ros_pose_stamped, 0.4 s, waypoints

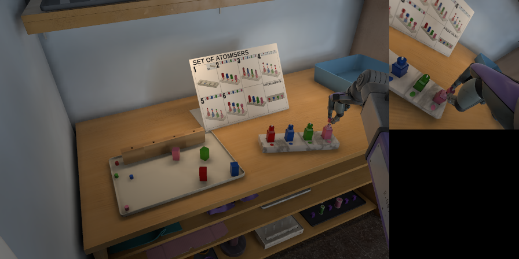R 478 -564 913, 4 -2 -100, 77 -64 4, 0, tips 15 36 121, 16 64 122, 7 33 70, -8 29 64, -17 31 56. Base. Camera 170 331 1466, 63 -52 -57, -66 -75 -5
pose: {position: {x: 0.4782, y: -0.5645, z: 0.9126}, orientation: {x: 0.906, y: 0.423, z: 0.013, w: 0.017}}
gripper: {position: 0.0000}
thumb: {thumb_x: 0.0155, thumb_y: 0.0357, thumb_z: 0.1212}
index: {index_x: 0.0155, index_y: 0.0636, index_z: 0.1224}
middle: {middle_x: 0.0070, middle_y: 0.0325, middle_z: 0.0696}
ring: {ring_x: -0.0080, ring_y: 0.0290, ring_z: 0.0640}
little: {little_x: -0.0171, little_y: 0.0313, little_z: 0.0563}
base: {forward: 0.0000, left: 0.0000, turn_left: 0.000}

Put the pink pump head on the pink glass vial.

pose: {position: {x: 0.4789, y: -0.5640, z: 0.9039}, orientation: {x: 0.906, y: 0.423, z: 0.013, w: 0.018}}
thumb: {thumb_x: 0.0163, thumb_y: 0.0441, thumb_z: 0.1184}
index: {index_x: 0.0167, index_y: 0.0549, index_z: 0.1206}
middle: {middle_x: 0.0070, middle_y: 0.0326, middle_z: 0.0694}
ring: {ring_x: -0.0082, ring_y: 0.0293, ring_z: 0.0627}
little: {little_x: -0.0166, little_y: 0.0313, little_z: 0.0571}
base: {forward: -0.0001, left: 0.0000, turn_left: 0.000}
